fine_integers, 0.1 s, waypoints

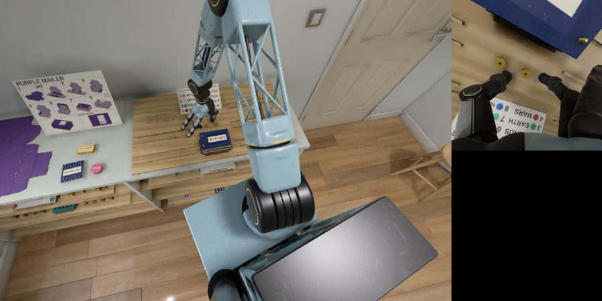R 654 -21 52, 0 0 -100, -15 99 0, 54, tips 0 -43 176, 30 123 159, 0 35 178, -30 123 158. Camera -1 174 939, 44 -21 -87, -44 -90 0
65357,-2116,5197,2302,-31322,-60,5438,0,-4296,17596,3034,12287,15872,0,3472,17775,-3034,12346,15782

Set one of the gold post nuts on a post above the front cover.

65418,-2116,5272,2195,-31352,-67,5251,0,-4123,17592,3034,12491,15668,0,3497,17782,-3034,12459,15669
